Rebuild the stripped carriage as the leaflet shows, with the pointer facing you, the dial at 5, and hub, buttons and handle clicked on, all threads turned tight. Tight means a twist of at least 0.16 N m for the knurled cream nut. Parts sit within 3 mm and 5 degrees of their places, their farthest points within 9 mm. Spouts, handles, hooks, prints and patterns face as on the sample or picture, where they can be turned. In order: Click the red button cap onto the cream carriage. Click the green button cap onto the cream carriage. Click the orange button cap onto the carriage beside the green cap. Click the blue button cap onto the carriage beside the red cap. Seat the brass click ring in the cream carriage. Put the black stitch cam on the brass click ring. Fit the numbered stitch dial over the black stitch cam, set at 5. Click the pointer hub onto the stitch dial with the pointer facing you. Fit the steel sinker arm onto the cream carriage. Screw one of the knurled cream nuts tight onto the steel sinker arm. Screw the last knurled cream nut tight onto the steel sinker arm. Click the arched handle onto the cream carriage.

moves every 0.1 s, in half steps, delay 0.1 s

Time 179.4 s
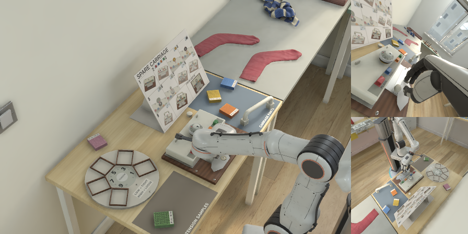C544 R543828543508599515544483588022t521546676i534589677m509590677r486557593l470556584e598722442

R486502500487468506500
R488504500487468506500
R486504502489468506500
R486508502488472504500
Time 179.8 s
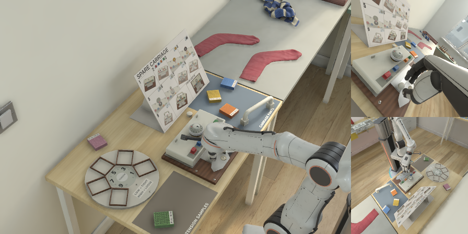C544 R540829543502600506522494597027t521542676i534591678m509590677r486557593l469556585e601723437

R488516502492478503500
R490522501494486503500
R496522499
R500516500
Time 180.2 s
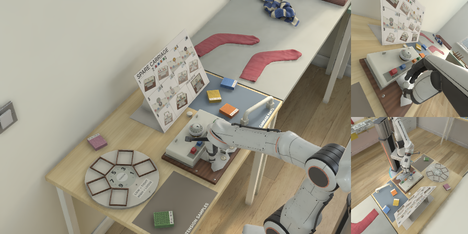C544 R537833543500600500508500600027t521542676i534591678m509590677r486557593l470556585e599722438

R500508498
R500502500
hold
hold
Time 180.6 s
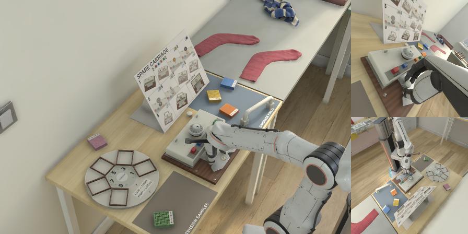C544 R537834543500600500508500600027t521542676i534590678m509590677r486557593l470556585e598722439

hold
Rt500502500i500496499m500498500
Rt500508500i500494499m500493500
Rt500510500i500495500m500491500
Rt500504500i500501500m501500500
R500500498t501505498i499497499m500497498
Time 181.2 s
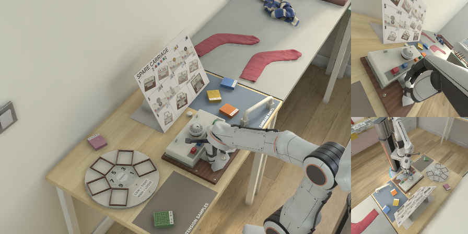C544 R537834543500600500508500600018t521547677i534587678m509586679r486557593l470556585e598722439

Rt502519493i498490496m499490495r500500497l501500497
Rt504532487i497483494m499483492r500500496l501501496
Rt504535485i497481493m499481491r500500496
Rr500500496l501501496
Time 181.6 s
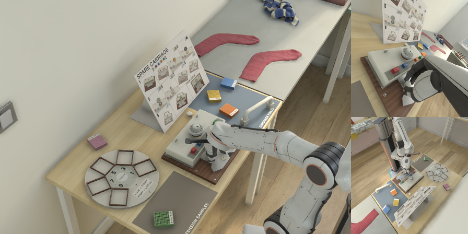C544 R537835542500600500508500600015t521550676i533586677m509586677r486557590l470556581e598722439

Rm499482492r500500496
Rr500501496l501501497
R500498500500504500500r499501496l500501497
R500498500500510500500
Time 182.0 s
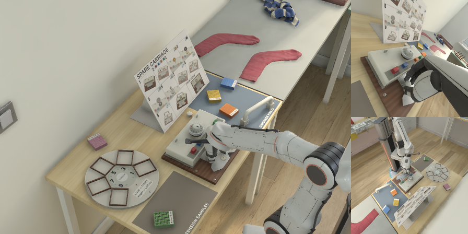C544 R537834542500600500509500600014t521550675i534586677m508585677r486558586l470557577e598722439

R498498500500526500500r499501496l500501497
R498498500500542500500
R498498500500548498500r500501497l500501497
R498498500498550498500
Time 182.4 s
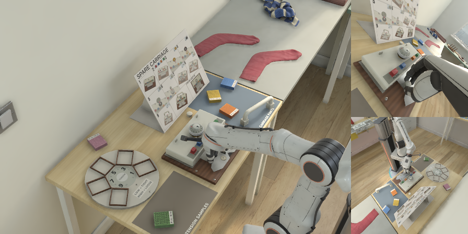C544 R537834542499600501527500596013t519550675i534585677m508585677r486558582l469559574e596722442

R500500500498552500500t507534486r500502498
R500500500498552500500
R500500500498550498500
R500500500498550498500t510534486r499501500
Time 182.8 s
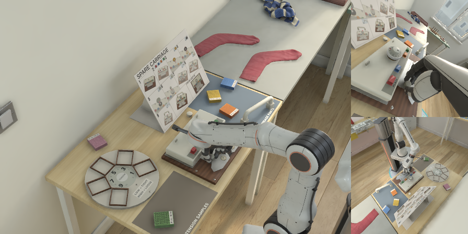C544 R537834543499600501565500576013t517551675i534585677m508586677r486560579l469559572e585721453

R500500498498550500500
R500500498498550500500
R502500498498550498500
R502500498498550498500t513533486m500481491
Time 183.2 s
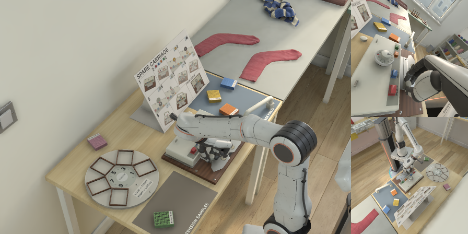C544 R537834543500600501586500552013t516551675i534584677m508586678r485561580l469559572e579723459

R502500498498550500500
R501500496498548500500
R501500494498538500500t515534486m499479490
R501500494498526500500
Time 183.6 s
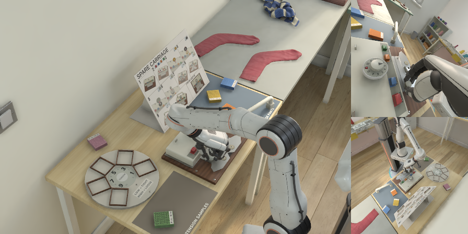C544 R537834544501600501598499518013t514551675i535583677m510588678r485561580l469559572e571725467

R501500494498520502500t518533486m498478490
R500498498500498500500
hold
Rt520534486i496483494
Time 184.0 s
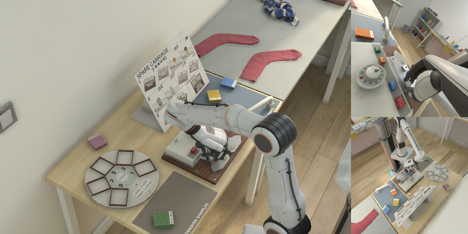C544 R537834544501600501600499507013t514551675i535583677m510588678r485561580l469559572e569726469

hold
hold
R502498498t516528489i496486494m498482492
R501496496t506511497i498495498m499493497
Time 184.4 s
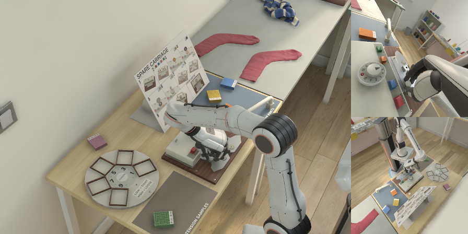C544 R537834543501600501600499509013t516551675i535584677m510587678r485561580l469559572e570726469

Rt499500500i500501500m500501500
Rt500499500i500501500m501502500
Rt501498500i500501500m501502500
Rt501498500i499501500m500502500
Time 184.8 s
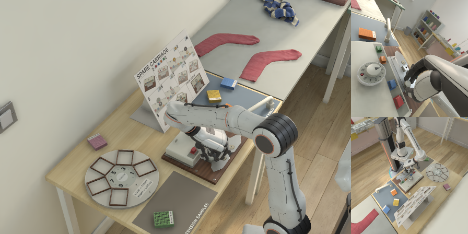C544 R537834543501600501600499509019t516549675i536587678m510590678r485561580l469559572e570726469

Rt501496500i499503500m500503500
R502496498t500497500
R502482500502498502500i500502500m500500499
R501466506504496501500i500501500m500499500r501500500l499500500
R496450517509490505500t501499500r501499501l500499501
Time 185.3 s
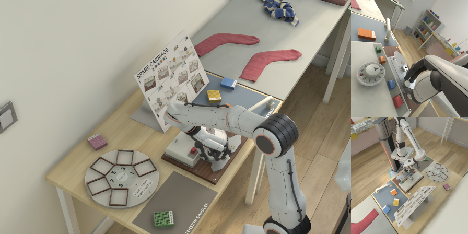C544 R537831543500600502600499510024t516546675i535590678m510592678r485561580l469559572e571725467

R492444529516482510500t503495501i499502500m500502500r501499502l500498505
R491438538524476511500t504495501i499503500m499502500r500498509l501499504
R492440542526476510500t504496501r499498507l502498508
R490448544525476508500l501500505
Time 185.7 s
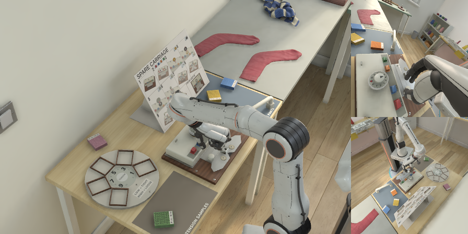C544 R535821550494599512598503521029t519542676i534592678m510593678r486559583l468557576e577723461

R487456550527476506500r500500503l500501504
R484464559527474504500t501499500r500500503l500500502
R481472567524474501500r500500503
R477482582518472495500r500500503l501499501
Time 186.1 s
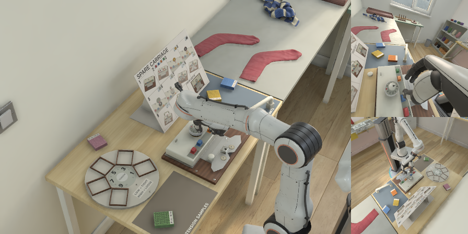C544 R531810564485594530591501542032t521540676i534593678m509593678r486558590l469557582e583722456

R473490595511468490500r500500503l501499501
R472502599506468489500l501499501
R472512599502472488500l501499502
R473524593492476485500
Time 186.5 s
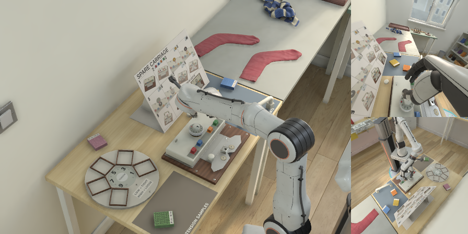C544 R525809584484594531578493562032t521540676i534593678m509593678r486558593l470556584e575724466

R474536585484478484500
R477548576478482485500
R479554566476486485500
R482552555476490487500
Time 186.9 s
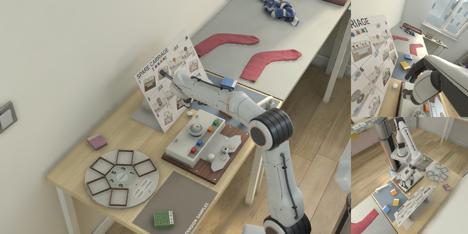C544 R520818601492599515567494574032t521540676i534593678m509593678r486558594l470555585e564733485

R486544544480494491500
R490532532487498494500
R495522519492500497500
R497510508
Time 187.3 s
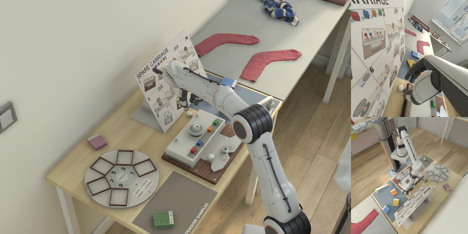C544 R518826609499600501564500577032t521540676i534593678m509593678r486558594l470555585e558741495

hold
hold
hold
hold
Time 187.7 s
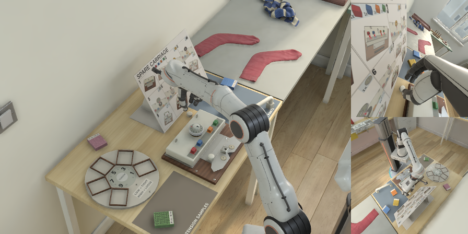C544 R518828610499600499564501576032t521540676i534593678m509593678r486558594l470555585e557743497

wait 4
R502496498
hold
hold
hold
R503508493500490498500
R505520489500478498500
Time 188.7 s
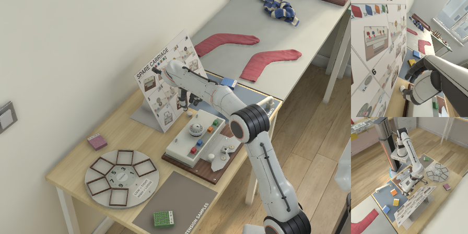C544 R518828610499600500564501577032t521540676i534593678m509593678r486558594l470555585e558743497

R505530489502472500500
R503532493502474500500
R502534498502482500500
R502532500
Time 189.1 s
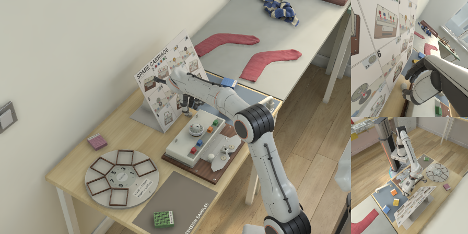C544 R518835609501600500548500588032t521540676i534593678m509593678r486558594l470555585e560740494

R502526498500498500500
R502516498
R502504498
hold
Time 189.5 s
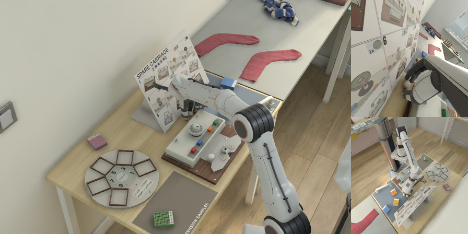C544 R518840609501600499546500589032t521540676i534593678m509593678r486558594l470555585e560741495

hold
Rt500502500i500498500m500497500
Rt500507500i500492500m500491500
R502500498t500511500i500489500m500489500
Rt500504499i499498499m500498499r500500499l500500499
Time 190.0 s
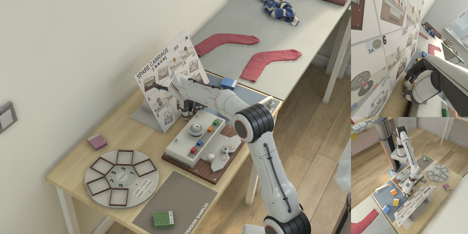C544 R518840609501600500546500589023t522543676i534588678m509588678r486558594l470555585e560741495

Rt501509498i499497499m500498498r500500496l500500497
Rt501512496i498496498m500497497l501500496
R500500500t501510498r500500496l501501496
Rt501509498i499494499r500500496l501501496
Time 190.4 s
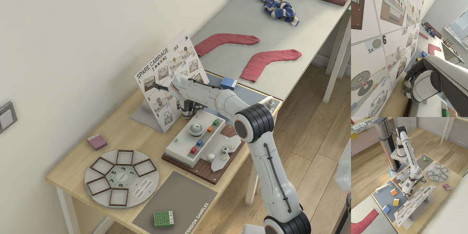C544 R518840609501600500546500589017t522547676i534587678m509585677r486557591l470555582e560741495

Ri499494498r500500496l501501496
Rr500501496
Ri499494498r500501496l500501497
R502498498
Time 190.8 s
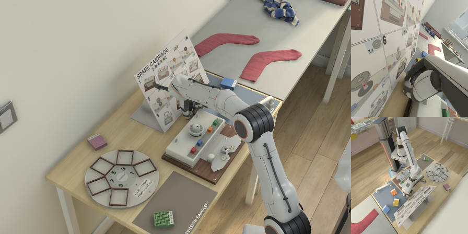C544 R518840609501600500546500589017t521547676i533587677m509585676r486558585l470557577e560741495

R502484498r499501496l500501497
R502466498
R500444498502496500500r499501497l500501498
R503432495502492502500
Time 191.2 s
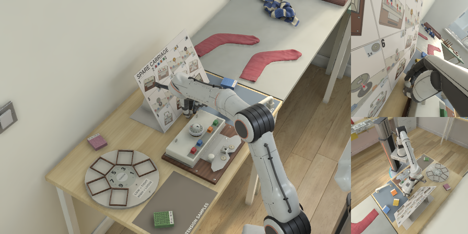C544 R519835609501600500546500589017t521547676i533587678m509585676r486559581l470558574e561739494

R518422481507488503500r500502498l500501499
R535422465513486504500
R549440446519486507500
R559466433521484507500
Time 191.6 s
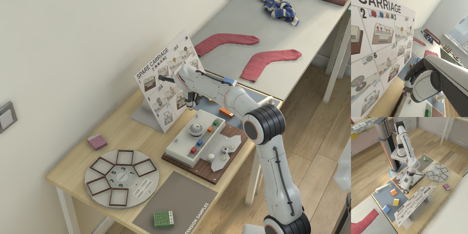C544 R523820604498600507537494593017t521547676i533587678m509585676r486560579l469559572e571729479

R568484424517482504500
R573492421508482499500
R575498420499480496500
R575504420493480493500
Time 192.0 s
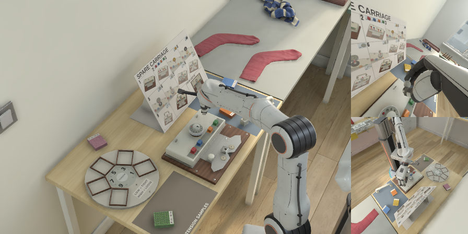C544 R537816588494598517524485596017t521547676i533587678m509585676r486560579l469559572e586722457

R572512425484482490500
R567522432476484489500
R549536450477486491500
R527548474483490494500
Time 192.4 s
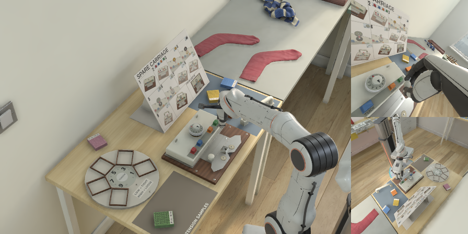C544 R551819574498600508512492599017t521547676i533587678m509585676r486560579l469559572e591721446

R511548490491494495500
R503536495
R502520498
R500508500498500500500
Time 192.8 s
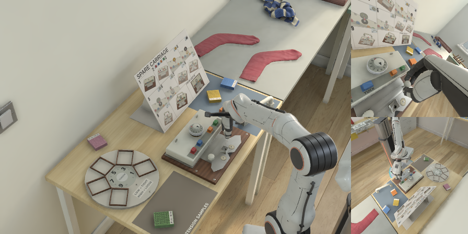C544 R555829570501600501507499600017t521547676i533587678m509585676r486560579l469559572e590721448

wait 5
R500500500
hold
R500500500
hold
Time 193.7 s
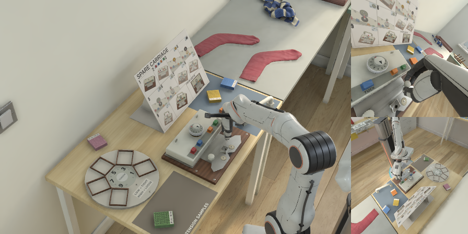C544 R555830570501600500506500600017t521547676i533587678m509585676r486560579l469559572e590721449

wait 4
R498502498
R497506496
R497510496
R500510498
R500510500
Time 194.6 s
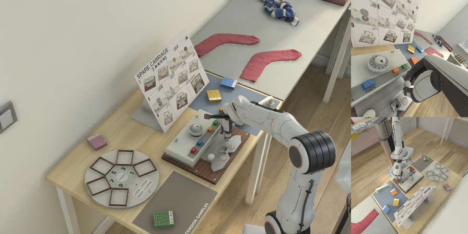C544 R554831569501600500506500600017t521547676i533587678m509585676r486560579l469559572e590721450

R500510500
R500510500
R500510500
R500508498
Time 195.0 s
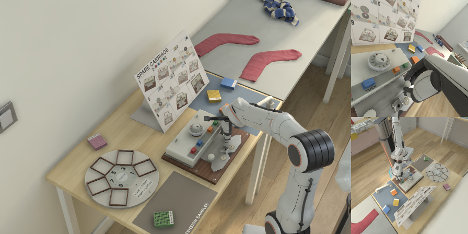C544 R555834570501600500506500600017t521547676i533587678m509585676r486560579l469559572e589721451

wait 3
R500502498
hold
hold
R500500498500522500500t501512496m499496499r500501500
R498502498500544500500t502514496i499493498m499495499
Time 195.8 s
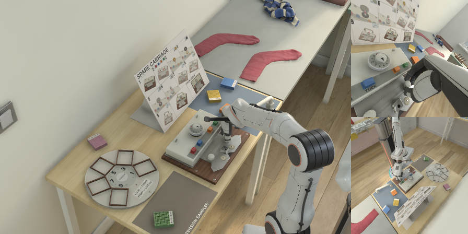C544 R555834570500600500506500600017t521547676i533587677m509585676r486560579l469559572e589721451

R498502498500564498500
R498502500500578498500i499492498m500494498
R498502500500580498500t501506498i499496499m500497499
R498500500498570498500t499500500i500501500m500501500
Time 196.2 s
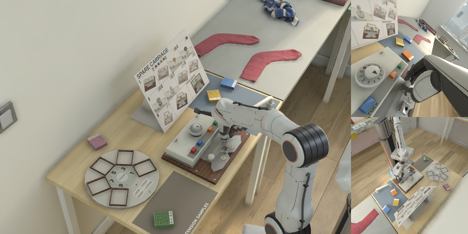C544 R554834570500600500549500587016t521548676i534587678m508584677r486561580l469559572e586722457

R498496498501548496500t500499500m500502500
R496488499509522491500t500499500i500502500m500502500
R497486496516504482500t501498500i500502500m500502500
R497490494519500475500t500497500i500504500m500503500
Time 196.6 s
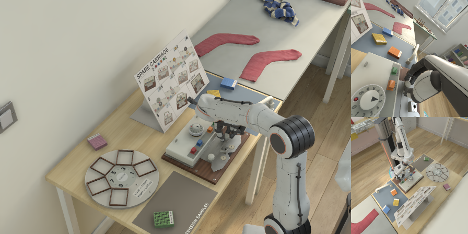C544 R554832570505600505577493564021t520545676i534588678m508587677r486561580l469559572e579723465

R497494496520500473500t501495500i500504500m500506500r500500504l500499502
R498494498522500473500t501495500i500504500r500499506l501497507
R500496498518500481500m500504500r500495507l501498505
Rr500497508l502497505
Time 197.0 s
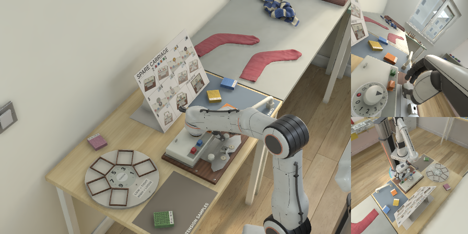C544 R555830570522596519573471561031t521540676i534593678m508592677r486561583l469558575e576724466

Rm501501500r499501505l501498504
Rm501501501r500501505l501498504
Rr500500503
R500500502l500500502
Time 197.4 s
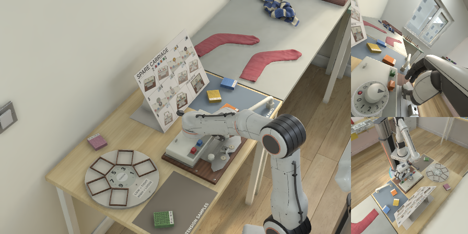C544 R555830570525594522572467561034t521539676i534594678m509594678r486558592l470554582e574724467

R501500506t500500501r500499501
R501500510l500501501
R502498512l500501501
R502500512t501503500
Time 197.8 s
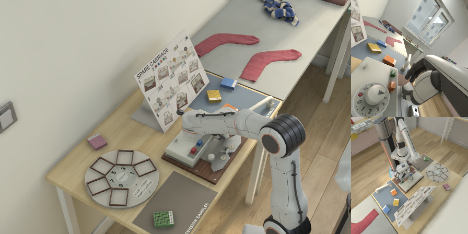C544 R555830572525594522572467561037t520536677i534594678m509594678r486557593l470555584e574725468

R504502512t502504499
R506502511t502505499
R506502513t502507499
R508502513t501508499
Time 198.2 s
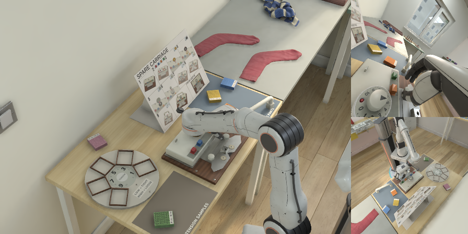C544 R555830574525595521572467561039t522534678i534594678m509594678r486557593l469555584e573725469

R508504511t499509499
R509502509t498508498
R511502508t497508498
R513502506500500498500t495506498
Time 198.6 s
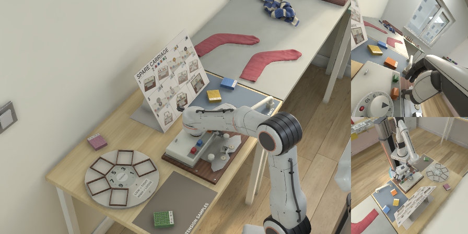C544 R555831577525594522573467560035t525538677i534594678m509594678r486557593l469555584e573726470

R513500506
R513500504t494503499
R514500502t493501500
R514500500t493499500
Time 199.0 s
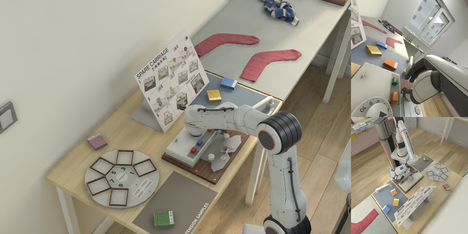C544 R558831579525594521573467560029t524544675i534594678m509594678r486557593l469555584e573726471

R514500500t493497500
R514502500t494495500
R514502496t495494501
R513502494t496493501
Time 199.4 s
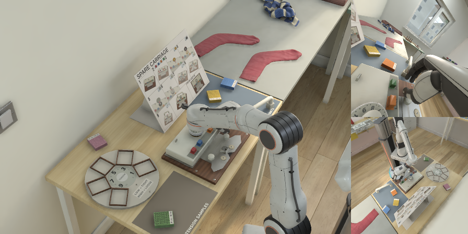C544 R560831580525594521573467560029t521544675i534594678m509594678r486557593l469555584e574726471

R513502492t496492501
R513502490t496492501
R513502490t496491502
R513504490t496490502
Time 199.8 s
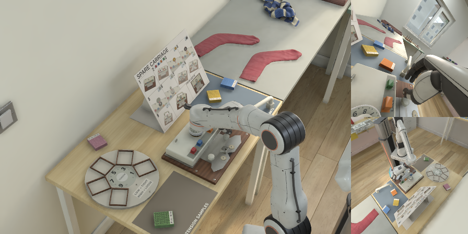C544 R562831579525594521573467560030t520543675i534594678m509594678r486557593l469555584e575725470

R508504487t497490502
R506504485t498490501
R504504485
R502504484t499489502
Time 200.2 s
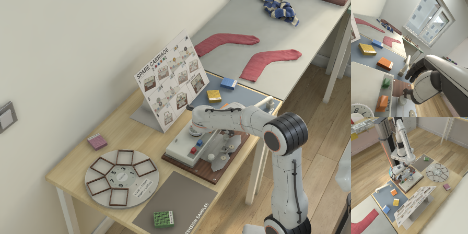C544 R564831578525594521573467560031t519542676i534594678m509594678r486557593l469555584e576725468

R502504484t501489502
R500504486t502489502
R496504486t503490502
R492504487t504490501
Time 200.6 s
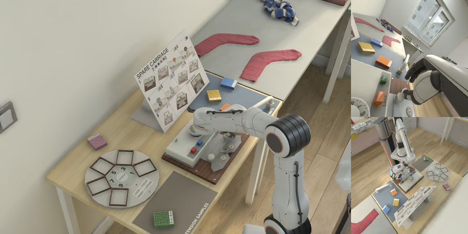C544 R565831575525594521572467561034t517539677i534594678m509594678r486557593l469555584e578724466

R492502489t505491501
R492502489
R490502489t506494501
R489500492t506496501
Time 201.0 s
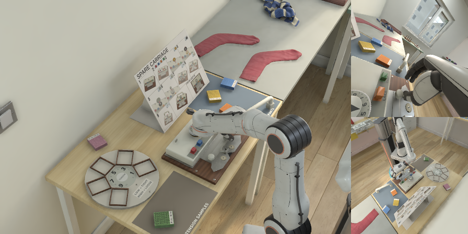C544 R564831572525594521572467561039t518534677i534594678m509594678r486557593l469555584e578724465

R489498494t506498501
R487498494t507499501
R487498494t507501500
R487498496t507502500
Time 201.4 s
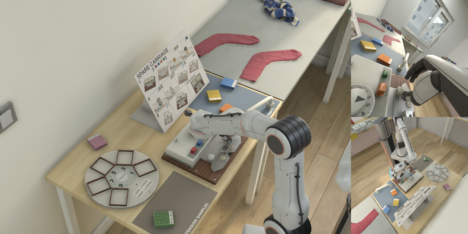C544 R562831570526594521572467561040t520533678i534594678m509594678r486557593l469555584e577724465

R488498498t506504499
R486498500t506505499
R486496500t506506499
R486496504t506506499
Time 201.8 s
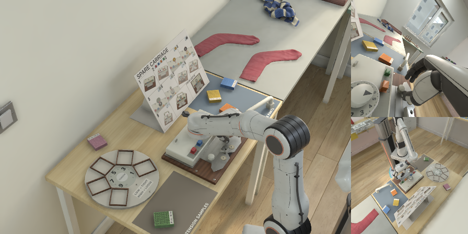C544 R559831570526594521572467561039t521534677i534594678m509594678r486557593l469555584e576724466

R489496506t505507499
R489498508t505509499
R491498507t504510499
R493496509t503510499
